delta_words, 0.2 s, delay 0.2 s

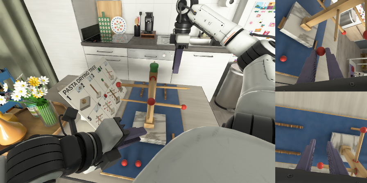R 185 264 552, 1 100 -1, -17 0 -99, 30. L 4 337 233, 59 57 58, 58 -79 19, 22. Base. Head -50 36. Camera 554, 0 59 81, 100 0 0

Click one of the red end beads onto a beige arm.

R right 0 L right 25 up 21 away 10 tipaway 13 cw 10 tipleft 8 close 22
